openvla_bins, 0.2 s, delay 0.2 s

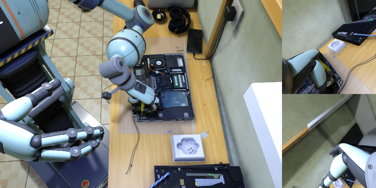R -108 23 369, 68 -37 63, 67 67 -34, 96, tips 15 -12 123, 21 106 124, 4 106 125, -13 107 122. L 8 59 844, -1 56 83, -98 -18 10, 1, tips 18 -34 106, 19 -56 108, 7 -45 63, -10 -44 55. Camera 814, 1 -55 -84

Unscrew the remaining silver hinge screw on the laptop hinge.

128 128 128 128 128 128 255 128 128 128 128 128 128 128 128 128 128 128 128 126 125 130 111 134 123 0 128 129 129 128 127 128 128 128 128 128 128 128
